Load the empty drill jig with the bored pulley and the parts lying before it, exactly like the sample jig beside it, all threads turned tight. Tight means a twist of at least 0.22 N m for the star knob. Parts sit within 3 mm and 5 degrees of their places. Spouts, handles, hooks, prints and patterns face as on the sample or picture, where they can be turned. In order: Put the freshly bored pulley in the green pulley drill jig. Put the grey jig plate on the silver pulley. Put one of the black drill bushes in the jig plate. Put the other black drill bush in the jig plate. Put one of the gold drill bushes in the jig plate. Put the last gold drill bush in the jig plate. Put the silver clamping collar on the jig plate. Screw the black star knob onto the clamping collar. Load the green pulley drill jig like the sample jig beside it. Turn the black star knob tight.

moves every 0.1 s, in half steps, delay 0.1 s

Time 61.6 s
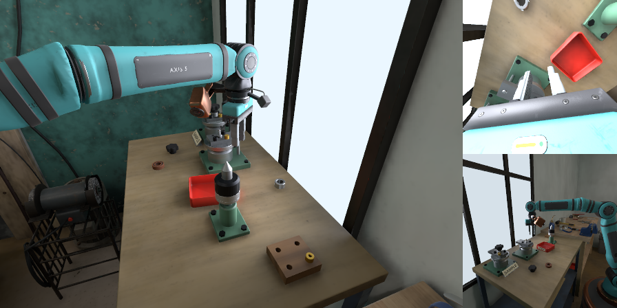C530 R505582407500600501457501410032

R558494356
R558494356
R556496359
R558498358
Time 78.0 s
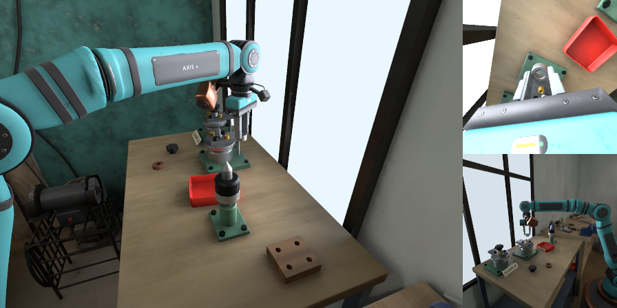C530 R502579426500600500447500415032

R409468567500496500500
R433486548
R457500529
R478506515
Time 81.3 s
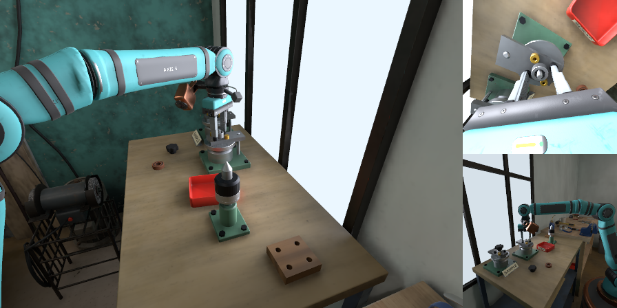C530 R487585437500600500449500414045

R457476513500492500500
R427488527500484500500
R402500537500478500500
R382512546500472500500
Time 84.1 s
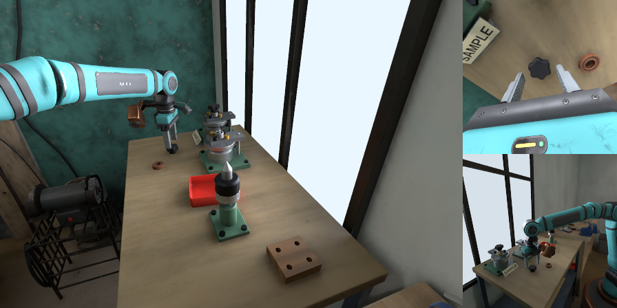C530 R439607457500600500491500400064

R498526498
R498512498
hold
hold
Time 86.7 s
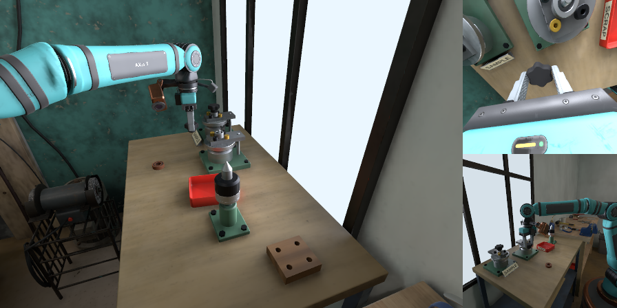C530 R467581446499600501519501402047

R619444448500474498500
R605456454500476498500
R578478465
R550496476500490498500
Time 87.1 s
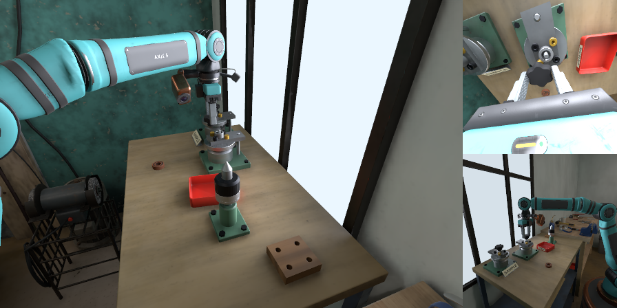C530 R484574439500600501531501405047

hold
hold
R502500496500498500500
hold
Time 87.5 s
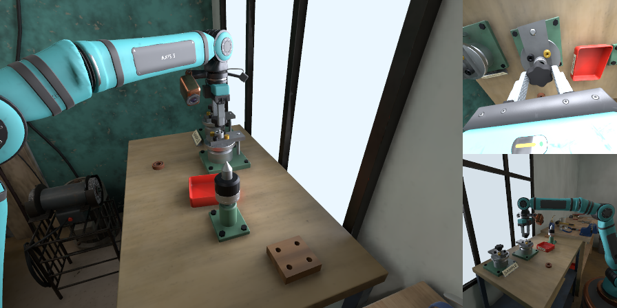C530 R487575437500600500533500406047

hold
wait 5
R498506498
R496514498
R496518498
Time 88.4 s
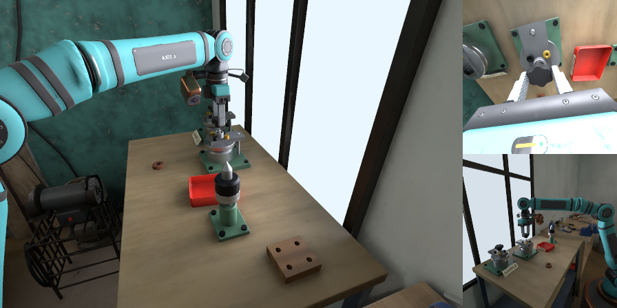C530 R487576437500600500534500406047

R496516498
R498514498
R498512498
hold
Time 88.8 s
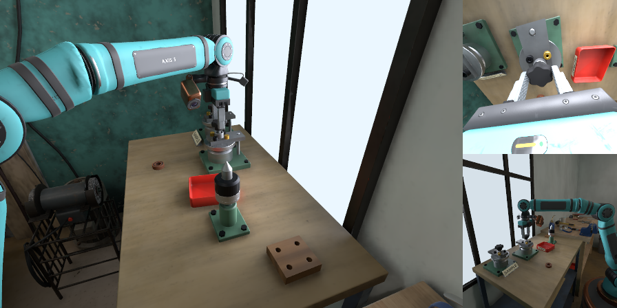C530 R487579437500600500534500406047

hold
R498502498500500500500
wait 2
R498502498500526500500
R498502498500556500500
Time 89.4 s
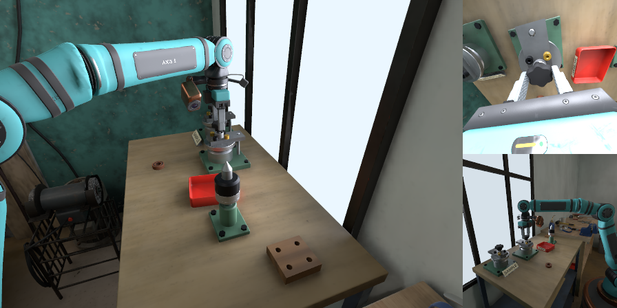C530 R487579437500600500532500405047

R498502498500592500500
R498502498500618500500
R498502498500636500500
R498500498500644500500
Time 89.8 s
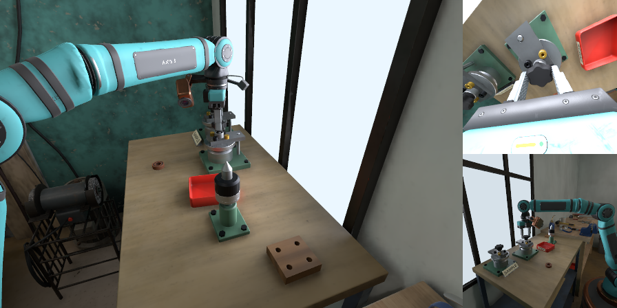C530 R487579437500600500479500402047

R498500498500648500500
R498500498500648500500
R498500498500648500500
R498500500500648500500
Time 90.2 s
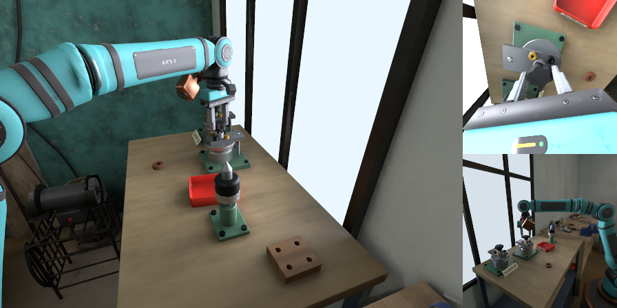C530 R487579437500600500417500444047

R498500500500650500500
R498500500500650500500
R498500500500650500500
R498500500500648500500
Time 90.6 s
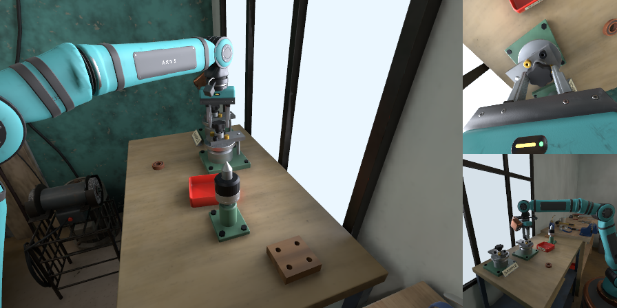C530 R487579437500600500402500519047

R498500500500648500500
R498500500500648500500
R498500500500648500500
R498500500500648500500
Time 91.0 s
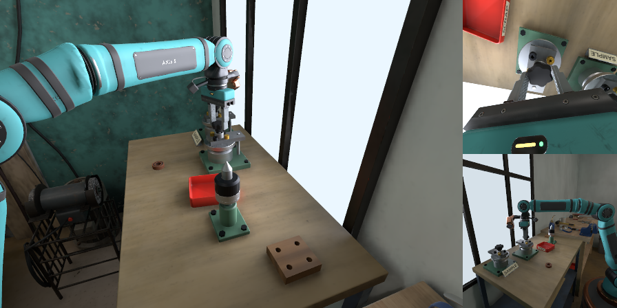C530 R487579437500600500451500587047

R498500500500648500500
R498498498500650500500
R498498498500650500500
R498498498500650500500
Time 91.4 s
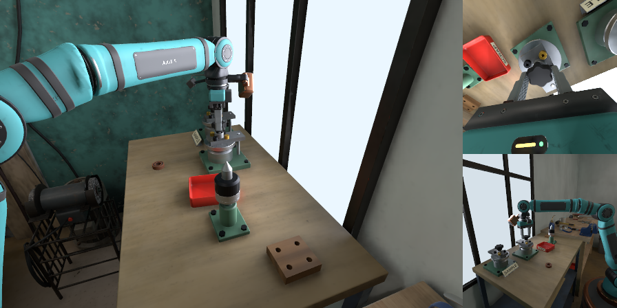C530 R487579437500600500517500598047

R498498498500648500500
R498498498500648500500
R498498498500648500500
R498498498500648500500
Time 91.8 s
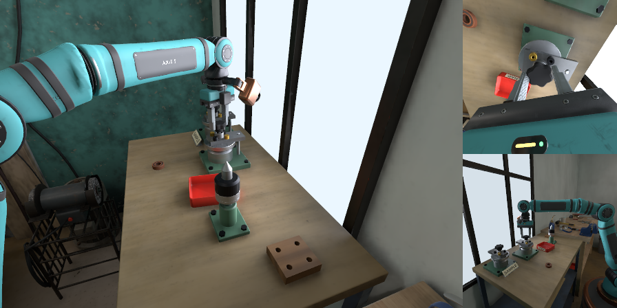C530 R487579437500600500582500557047

R498498498500646500500
R498498498500644500500
R498498498500630500500
R498498498500610500500
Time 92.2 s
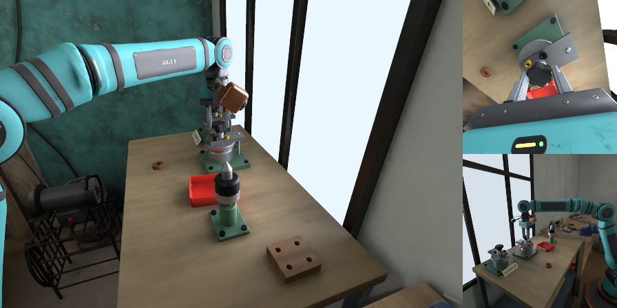C530 R487580437500600500599500486047

R498498498500574500500
hold
hold
hold
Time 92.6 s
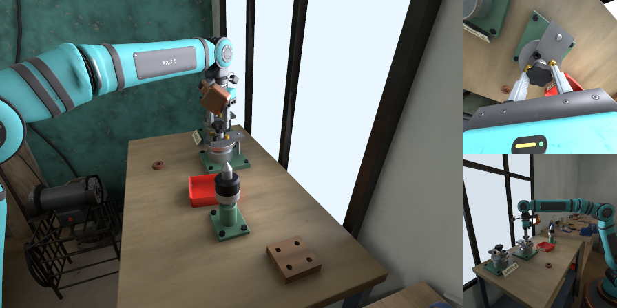C530 R487580437500600500589500455047

hold
hold
R498498498500500500513
hold
hold
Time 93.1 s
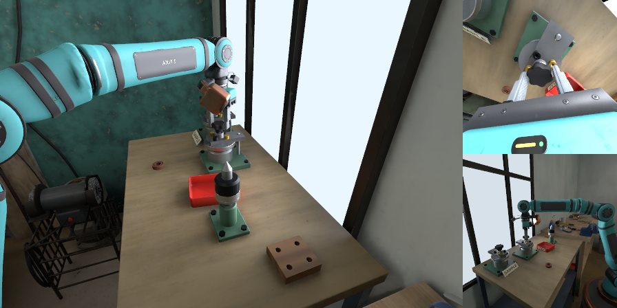C530 R487580437500600500589500455060

hold
R498496498500496500500
R498496498500474500500
R498496498500446500500
R498496498500408500500
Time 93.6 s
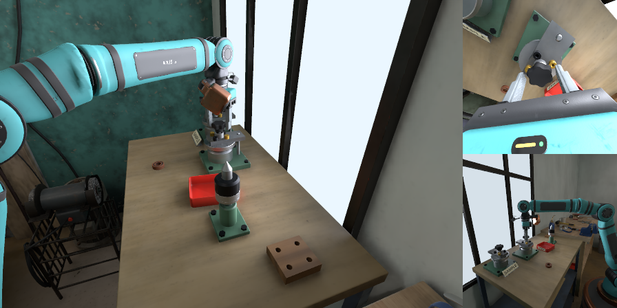C530 R487580437500600500593500464060

R498496498500380500500
R498496498500362500500
R498498498500354500500
R498498498502352498500
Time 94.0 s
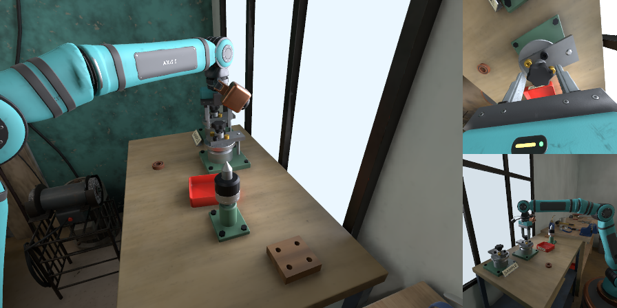C530 R487580437499600500596501529060

R498498498502350498500
R498496498502350500500
R498496498500350500500
R498496498500350500500
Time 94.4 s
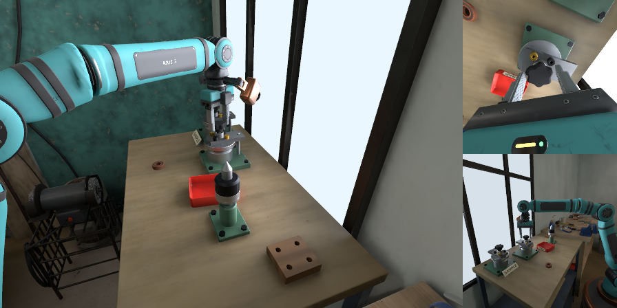C530 R487580437500600500547500588060

R498496498500350500500
R498496496502350500500
R498496498502350500500
R498498498502350500500
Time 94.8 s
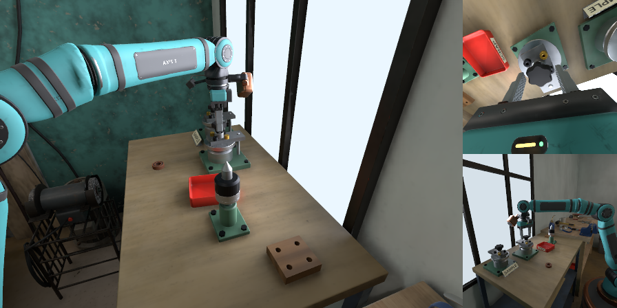C530 R487580437500600500470500595060

R498498498502350500500
R498498498500350500500
R498496498500350500500
R498496498500350500500
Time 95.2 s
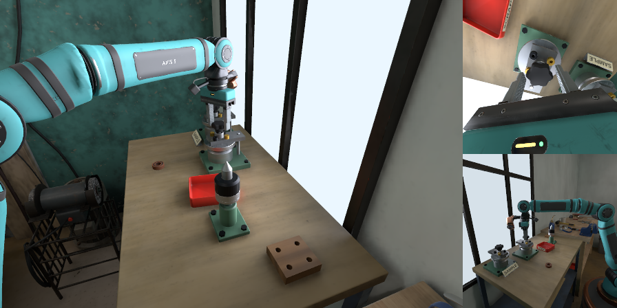C530 R487580437500600500411500545060

R498496498500350500500
R498496498500350500500
R498496498500350500500
R498496498500350500500
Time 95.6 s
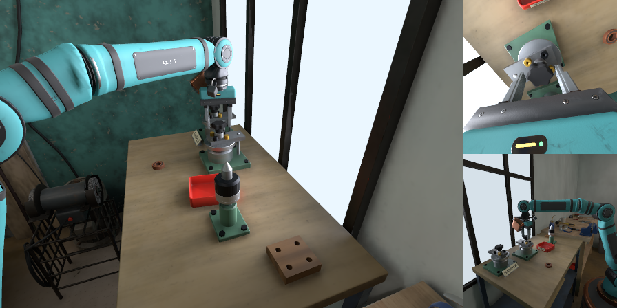C530 R487580437501600500405501468060

R498498498500350502500
R498498498500350500500
R498498498500352500500
R498496498500368500500
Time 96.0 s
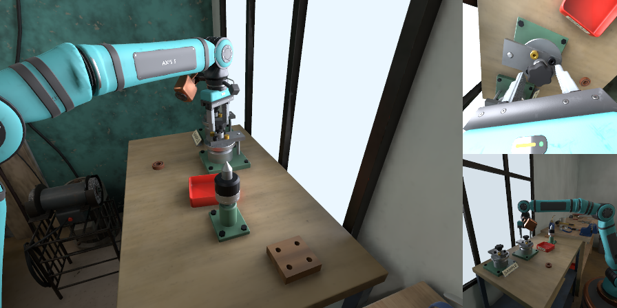C530 R487580437500600501456501410060

R498496498498388500500
R498496498498426500500
hold
R498496498500484500500
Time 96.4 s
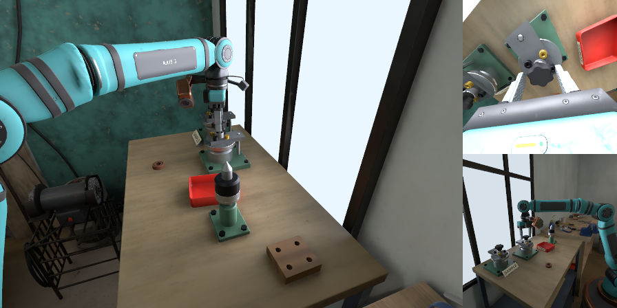C530 R487580437500600500503500400060

hold
hold
hold
R498498498500500500460
R498498498500500500460
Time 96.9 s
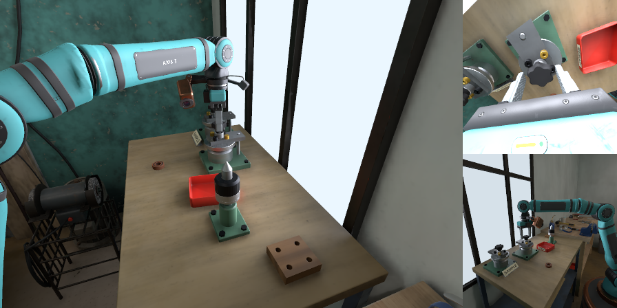C530 R487579437500600500505500400060

R498498498500500500460
R498498498500500500490
R498498498500504500490
R498498498500526500490
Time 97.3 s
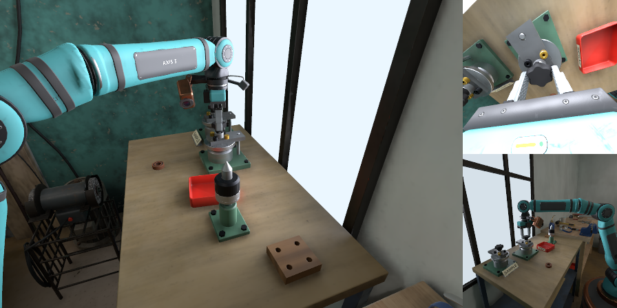C530 R487580437500600500505500400047

R498498498500556500500
R498498498500592500500
R498498498500620500500
R498498498500636500500
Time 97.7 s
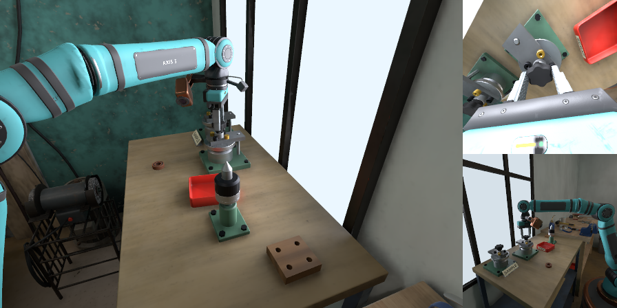C530 R487580437500600500468500405047

R498498498500646500500
R498498498500648500500
R498498498500650500500
R498498498500650500500
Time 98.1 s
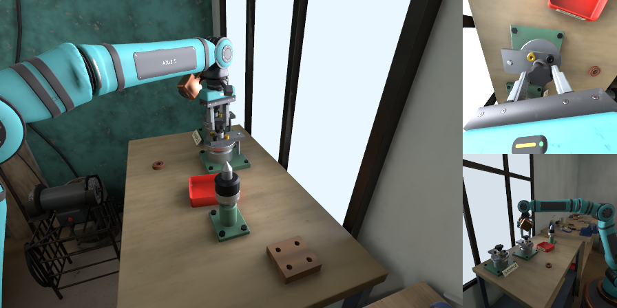C530 R487580437500600500411500455047

R498498500500650500500
R498498500500650500500
R498498500500650500500
R498498500500650500500
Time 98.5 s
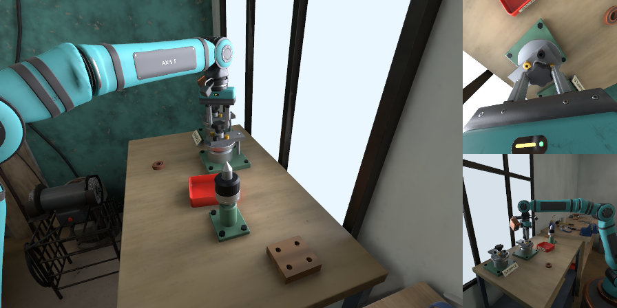C530 R487580437500600500405500532047

R498498498500650500500
R498498498500650500500
R498498498500652500500
R498498498500652500500
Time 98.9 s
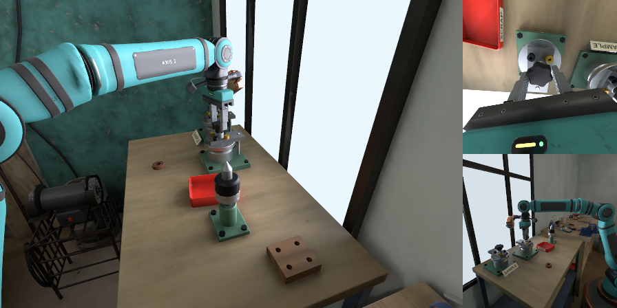C530 R487580437500600500456500590047

R498498498500652500500
R498498498500650500500
R498498498500650500500
R498498498500650500500
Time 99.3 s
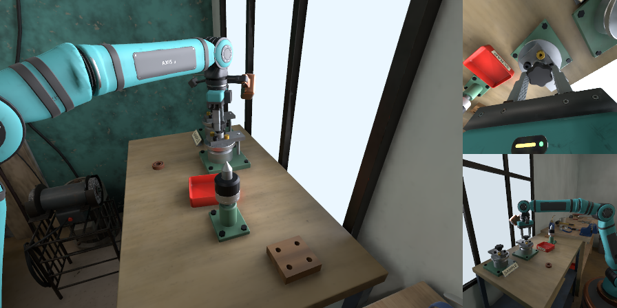C530 R487580437500600500533500594047

R498498498500650500500
R498498498500650500500
R498498498500650500500
R498498498500650500500
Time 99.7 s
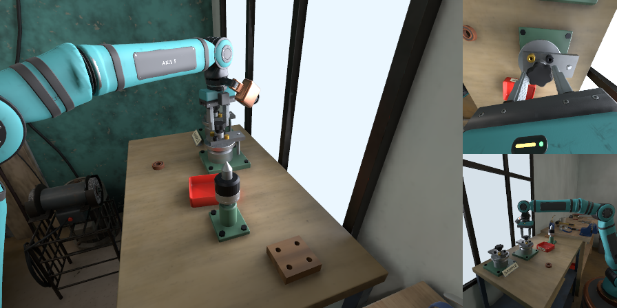C530 R487580437500600500591500542047

R498498498500648500500
R498498498500634500500
R498498498500612500500
R498498498500574500500
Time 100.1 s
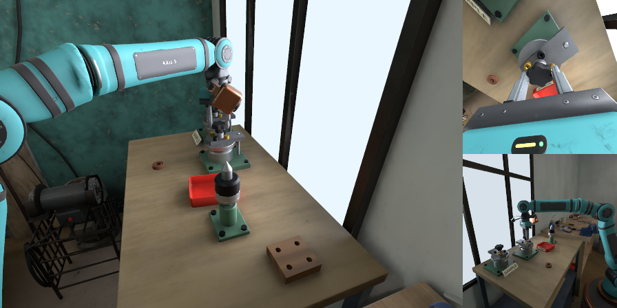C530 R487580437500600500596500471047

R498498498500542500500
hold
hold
hold
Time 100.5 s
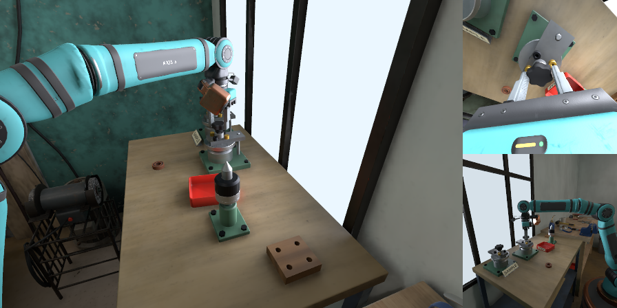C530 R487580437500600500589500455047

hold
R498498498500500500513
hold
hold
R498496498
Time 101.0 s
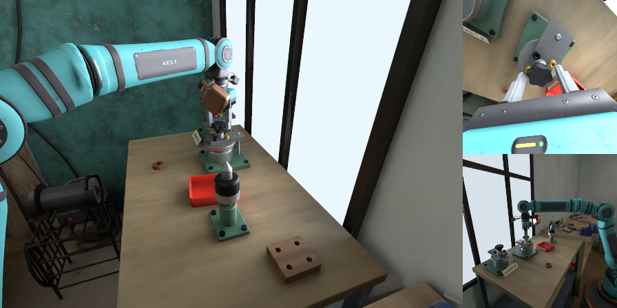C530 R487580437500600500589500455060

R498496498500496500500
R498496498500474500500
R498496498500444500500
R498496498502408500500
R498496498502380500500
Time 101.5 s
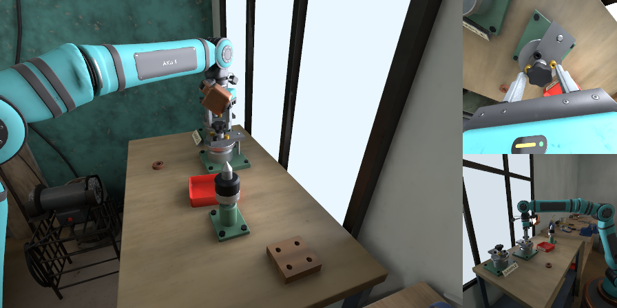C530 R487580437500600499595500469060

R498496498502362500500
R498498498500354500500
R498498498500352498500
R498498498500350498500
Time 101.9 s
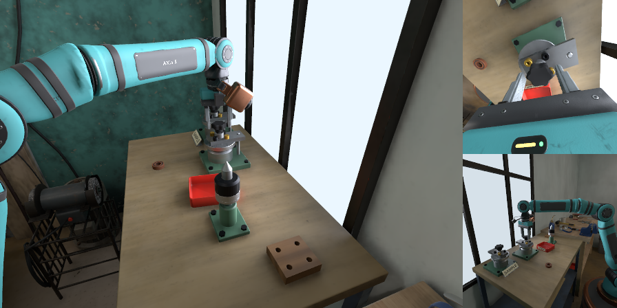C530 R487580437499600500592501538060

R498496498502350500500
R498496498502350500500
R498496498502350500500
R498496498502350500500
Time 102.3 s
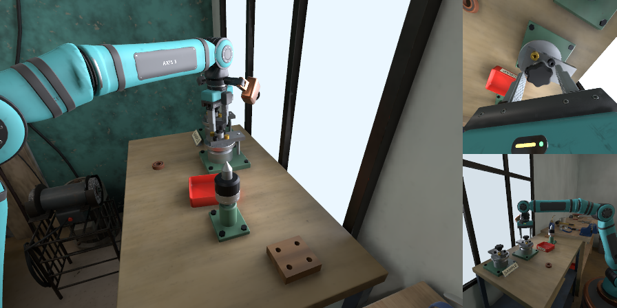C530 R487580437500600500538500593060

R498496498500350500500
R498496498500350500500
R498498498500350500500
R498498498502350500500
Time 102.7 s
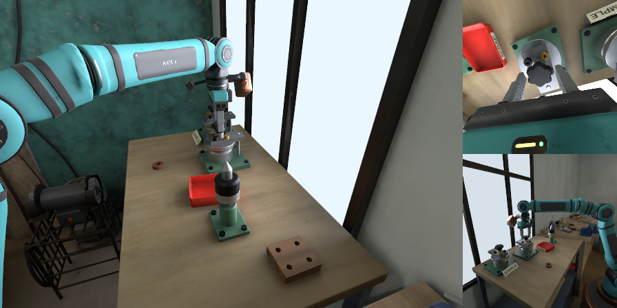C530 R487580437500600499461500592060

R498498496502350500500
R498496498502350500500
R498496498500350500500
R498496498500350500500
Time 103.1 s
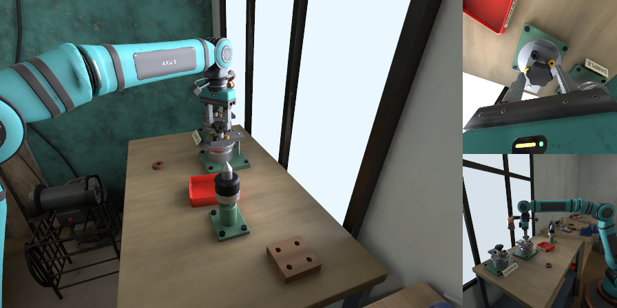C530 R487580437500600500407500537060

R498496498500350500500
R498496498500350500500
R498496498500350500500
R498498498500350500500
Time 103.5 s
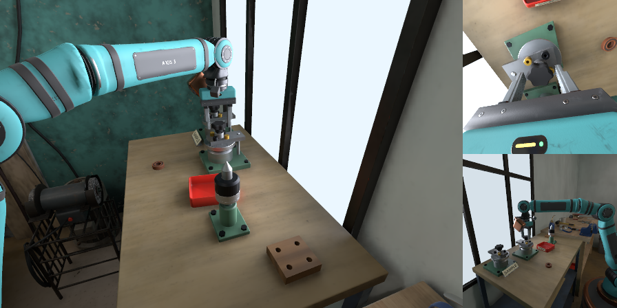C530 R487580437500600500409500459060

R498498498500350500500
R498498498498352500500
R498496498498366500500
R498496498498388500500
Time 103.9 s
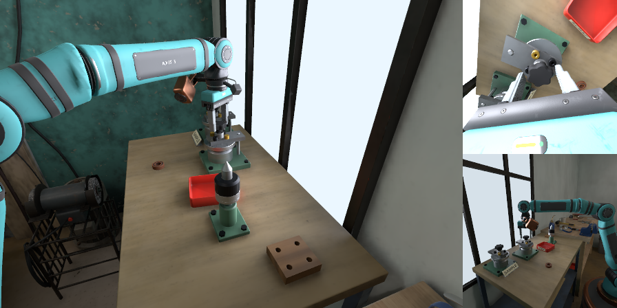C530 R487580437500600500464500407060

R498496498500426500500
R498496498500460500500
hold
R498498498
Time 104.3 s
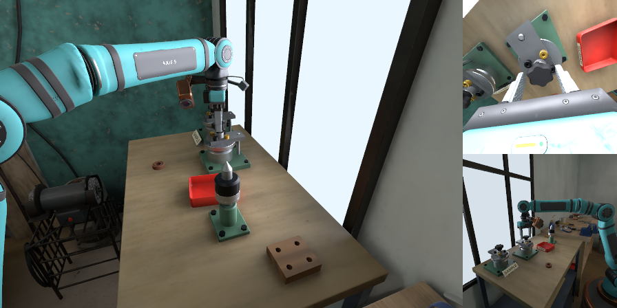C530 R487580437500600500505500400060

hold
hold
R498496498500500500460
R498496498500500500460
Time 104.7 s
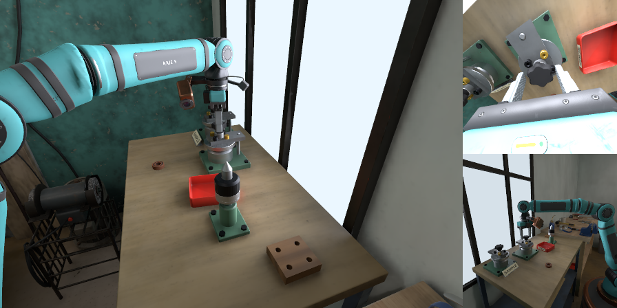C530 R487580437500600500505500400060

R498496498500500500460
R498496498500500500490
R498496498500504500490
R498496498500526500490
R498496498500554500500
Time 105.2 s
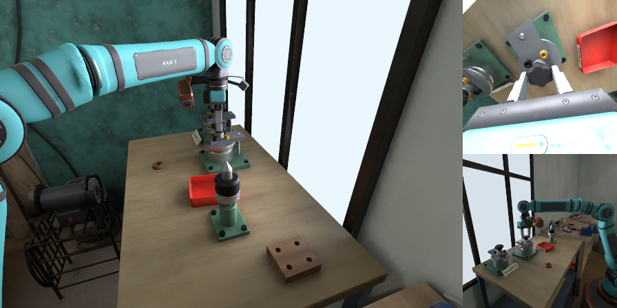C530 R487580437500600500504500400047

R498496498500592500500
R498496498500620500500
R498496498500638500500
R498496498500646500500
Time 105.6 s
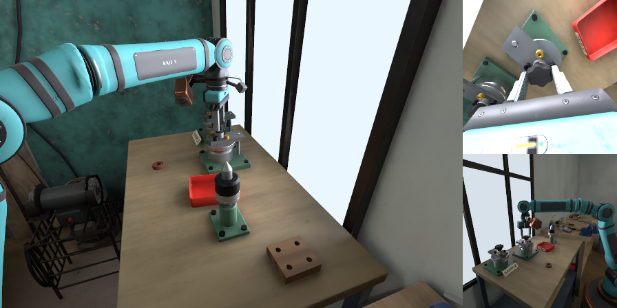C530 R487580437500600500459500409047

R498496498500648500500
R498496498500650500500
R498496498500650500500
R498496498500650500500
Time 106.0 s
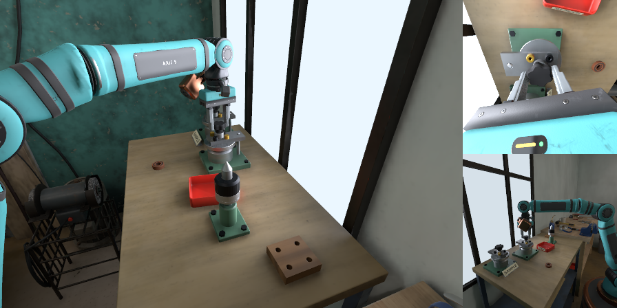C530 R487580437500600500407500464047

R498496498500650500500
R498496498500650500500
R498496498500650500500
R498496498500650500500
